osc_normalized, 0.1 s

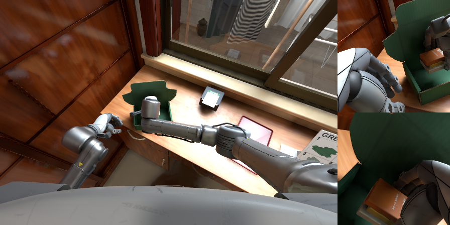R 578 125 87, 3 0 -100, 99 15 3, 53, tips 13 16 134, 26 84 135, 7 85 136, -11 85 131. L 439 259 153, 14 -33 -94, -98 -19 -8, 16, tips 16 -34 134, 25 -67 135, 7 -67 136, -11 -67 131. Base. Head 2 58. Camera 123 6 816, 53 2 -85, 4 -100 0

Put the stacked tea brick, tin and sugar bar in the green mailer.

[0.002, 0.002, -0.082, 0.000, 0.000, 0.000, 0.27, 0.000, 0.000, 0.000, 0.000, 0.000, 0.000, 0.000, 0.000, 0.000, 0.000, 0.000, 0.000, 0.000, 0.000, 0.000, 0.000, 0.000, 0.000, 0.69, 0.000, 0.000, 0.000, 0.000, 0.000, 0.000, 0.000, 0.000, 0.000, 0.000, 0.000, 0.000, 0.000, 0.000, 0.000, 0.000, 0.000]
